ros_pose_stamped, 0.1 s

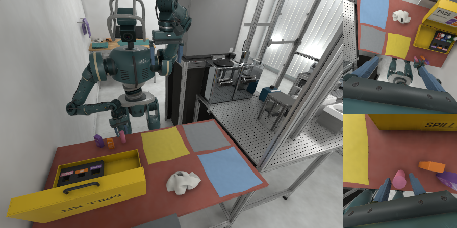R 282 -142 78, 21 6 -98, 26 -97 0, 49. L 445 111 606, 0 0 -100, 0 -100 0, 110. Base. Camera 1117 -89 843, -75 26 -60, 30 95 4
right_pose: {position: {x: 0.2817, y: -0.1417, z: 0.0781}, orientation: {x: -0.986, y: -0.129, z: -0.109, w: 0.014}}
right_gripper: {position: 0.0490}
left_pose: {position: {x: 0.4454, y: 0.1112, z: 0.6064}, orientation: {x: 1.000, y: 0.001, z: 0.000, w: 0.000}}
left_gripper: {position: 0.1100}
base: {forward: 0.0000, left: 0.0000, turn_left: 0.000}

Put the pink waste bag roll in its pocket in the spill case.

right_gripper: {position: 0.0190}
